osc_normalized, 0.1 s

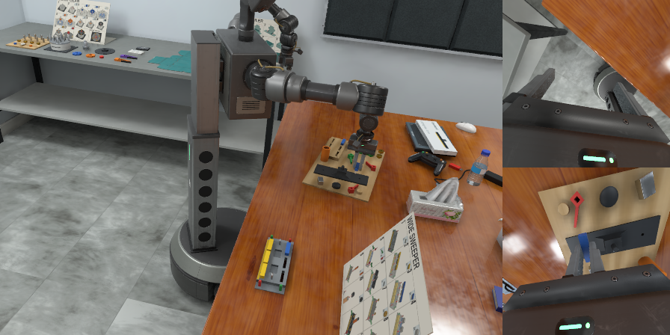R 485 -324 97, 0 0 -100, -82 57 0, 13. L 401 477 192, 0 0 -100, 0 -100 0, 110. Base. Camera -354 -1650 975, 23 82 -53, 97 -23 7

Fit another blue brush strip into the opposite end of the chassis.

[-0.040, -0.143, 0.000, 0.001, 0.000, 0.014, 1.00, 0.000, 0.000, 0.000, 0.000, 0.000, 0.000, -1.00, 0.000, 0.000, 0.000]
